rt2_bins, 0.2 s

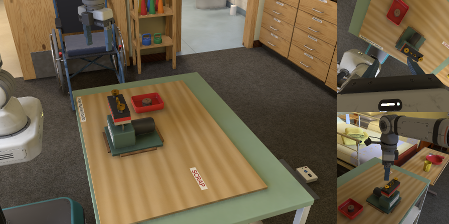R 430 -75 333, 0 0 -100, 64 -77 0, 80. Base. Camera 367 -1162 746, 23 81 -54, 96 -27 0

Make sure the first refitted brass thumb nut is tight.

1 128 128 128 128 128 128 70 128 128 128
